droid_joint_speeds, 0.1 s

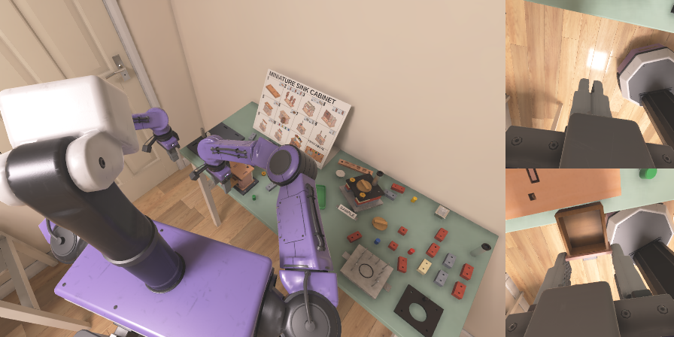R joints 107 -15 57 70 -38 -75 118, 458 130 77, 0 -1 -100, -43 -91 1, 53. L joints 123 57 37 93 -51 -77 21, 521 377 94, 0 0 -100, -42 -91 0, 5. Torso joints 801. Base. Camera -14 -202 865, 58 24 -78, 33 -94 -5

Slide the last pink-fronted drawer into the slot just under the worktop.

[-0.01, 0.00, 0.00, -0.01, 0.00, 0.00, -0.01, 0.54, -0.01, -0.02, 0.01, -0.01, 0.01, 0.00, 0.00, 0.92, 0.000, 0.000, 0.000, 0.00]
